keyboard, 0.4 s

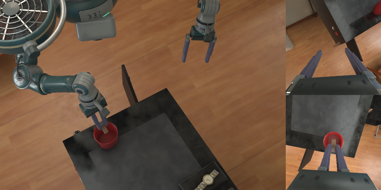R -116 1259 429, 18 95 -25, -81 0 -59, 15. L 228 1245 690, -9 91 -39, -99 -13 -6, 80. Camera 1734, 2 92 40, 100 -2 0

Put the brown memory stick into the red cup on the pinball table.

R> d6 f43 s8 x14
